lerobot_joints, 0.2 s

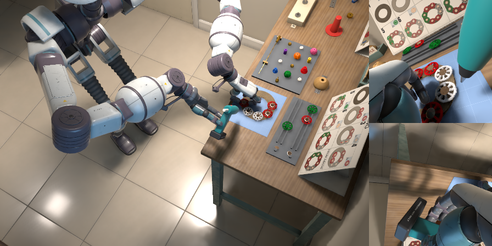R joints 133 24 -116 122 31 -60 -46, 724 79 173, 99 8 -12, -15 46 -88, 38, tips 25 50 154, 34 97 156, 6 121 154. L joints 79 59 -64 120 28 -88 87, 681 300 10, 2 2 -100, -86 -50 -3, 22, tips 25 -28 134, 26 -84 135, 9 -56 79. Torso joints 390. Base. Camera 1204 -448 1476, -39 29 -88, 70 71 -8
{"right_j1.pos": 132.6, "right_j2.pos": 24.2, "right_j3.pos": -115.9, "right_j4.pos": 121.8, "right_j5.pos": 31.2, "right_j6.pos": -60.3, "right_j7.pos": -46.1, "right_grip.pos": 32, "right_thumb_x.pos": 24.5, "right_thumb_y.pos": 50.0, "right_thumb_z.pos": 153.8, "right_index_x.pos": 33.5, "right_index_y.pos": 96.9, "right_index_z.pos": 155.6, "right_middle_x.pos": 5.7, "right_middle_y.pos": 120.7, "right_middle_z.pos": 153.7, "left_j1.pos": 78.8, "left_j2.pos": 59.3, "left_j3.pos": -64.5, "left_j4.pos": 120.5, "left_j5.pos": 28.4, "left_j6.pos": -88.3, "left_j7.pos": 87.0, "left_grip.pos": 18, "left_thumb_x.pos": 24.5, "left_thumb_y.pos": -27.6, "left_thumb_z.pos": 134.2, "left_index_x.pos": 26.1, "left_index_y.pos": -84.3, "left_index_z.pos": 134.5, "left_middle_x.pos": 8.7, "left_middle_y.pos": -55.5, "left_middle_z.pos": 79.1, "t1.pos": 390.3, "forward.pos": 0.0, "left.pos": 0.0, "turn_left.pos": 0.0}

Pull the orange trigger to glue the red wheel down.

{"right_j1.pos": 132.7, "right_j2.pos": 24.2, "right_j3.pos": -115.9, "right_j4.pos": 121.9, "right_j5.pos": 31.1, "right_j6.pos": -60.3, "right_j7.pos": -46.0, "right_grip.pos": 20, "right_thumb_x.pos": 31.4, "right_thumb_y.pos": 73.0, "right_thumb_z.pos": 144.7, "right_index_x.pos": 30.6, "right_index_y.pos": 72.8, "right_index_z.pos": 150.9, "right_middle_x.pos": 5.6, "right_middle_y.pos": 120.5, "right_middle_z.pos": 153.7, "left_j1.pos": 78.9, "left_j2.pos": 59.3, "left_j3.pos": -64.4, "left_j4.pos": 120.6, "left_j5.pos": 28.4, "left_j6.pos": -88.5, "left_j7.pos": 87.0, "left_grip.pos": 20, "left_thumb_x.pos": 24.6, "left_thumb_y.pos": -25.8, "left_thumb_z.pos": 134.3, "left_index_x.pos": 26.1, "left_index_y.pos": -85.8, "left_index_z.pos": 134.6, "left_middle_x.pos": 8.6, "left_middle_y.pos": -55.5, "left_middle_z.pos": 79.4, "t1.pos": 390.4, "forward.pos": 0.0, "left.pos": 0.0, "turn_left.pos": 0.0}
